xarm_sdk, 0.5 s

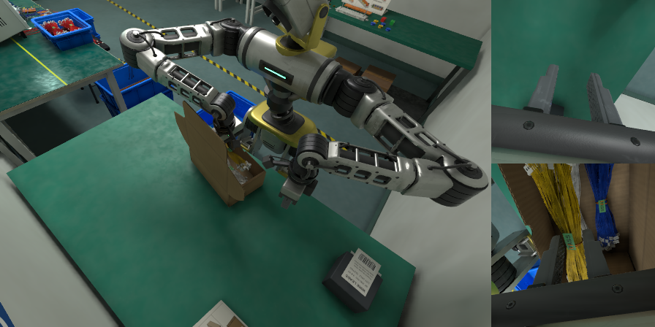R 248 -53 144, -14 3 -99, 97 -21 -14, 23. L 315 230 212, 0 0 -100, -99 -13 0, 36. Base. Camera 675 295 787, -52 -32 -79, -62 78 9
right.set_servo_cartesian([247.7, -52.6, 144.1, -171.9, 0.2, 77.9])
right.set_gripper_position(181)
left.set_servo_cartesian([314.5, 229.8, 211.9, 179.8, -0.2, -82.3])
left.set_gripper_position(275)
base.move(0.0, 0.0, 0.0)

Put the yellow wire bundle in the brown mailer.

right.set_servo_cartesian([259.6, -54.2, 109.0, -171.9, 0.2, 77.4])
right.set_gripper_position(4)
left.set_servo_cartesian([314.7, 229.9, 212.1, 179.8, -0.2, -82.3])
base.move(0.1, 0.0, 0.0)
